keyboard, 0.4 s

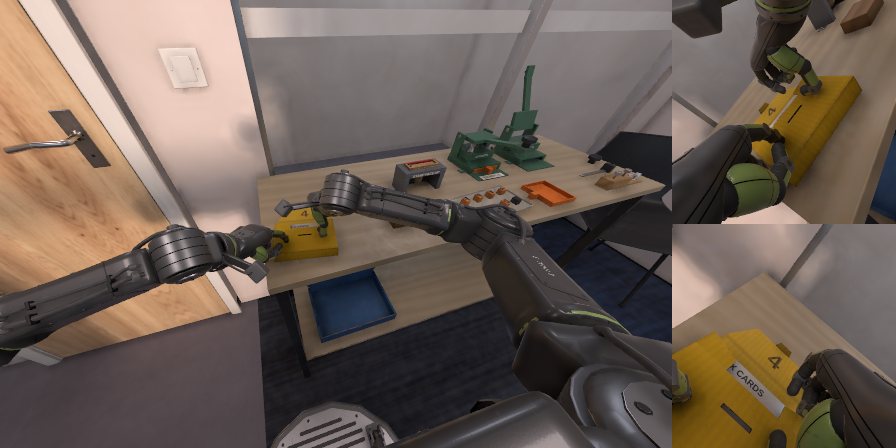R -49 414 446, -5 99 11, -32 -12 94, 22, tips 17 21 107, 17 73 107, 6 43 74, -10 40 66, -21 39 60. L -156 418 327, 5 98 17, -32 18 -93, 0, tips 33 -78 94, 28 -110 121, 6 -40 64, -10 -38 58, -22 -37 55. Base. Camera 1243, 0 68 73, 100 0 0

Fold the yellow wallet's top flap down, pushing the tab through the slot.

R> a6 r14 w55 k6 l3 x1 thumb 0 1 -1 L> f1 index 0 1 1
